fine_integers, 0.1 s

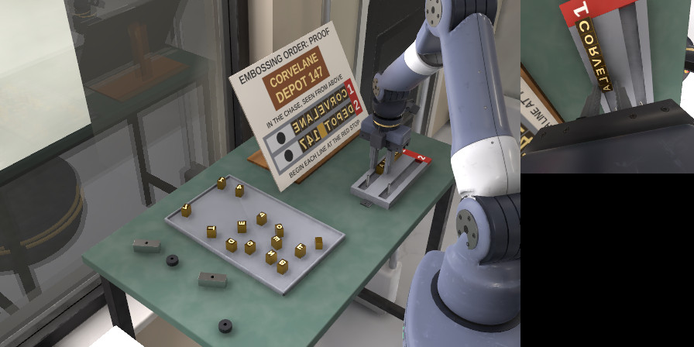R 286 -405 35, 0 -1 -100, -93 36 0, 27. Base. Camera 212 780 874, 25 -76 -60, -95 -30 -2
28627,-40452,3529,17735,-25901,87,2730,0,0,0

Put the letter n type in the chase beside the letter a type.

28617,-40433,3849,17728,-25895,105,2730,-12,4,-1
